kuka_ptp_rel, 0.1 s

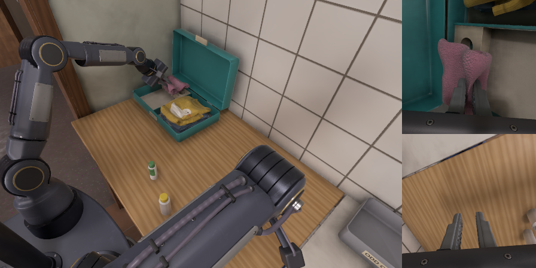R joints -21 -12 -26 97 -22 77 -74, 365 -362 211, 26 3 -97, -90 38 -23, 20. L joints 4 37 -8 72 -2 32 69, 690 322 78, 62 -7 -78, -78 9 -62, 9. Torso joints 405. Base. Camera 125 -417 670, 52 48 -71, 70 -72 3

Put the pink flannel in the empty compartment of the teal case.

L: PTP_REL {A1 0.09, A2 -0.54, A3 -0.07, A4 1.12, A5 -0.01, A6 -0.28, A7 -0.19}
L: GRIP(6.2)
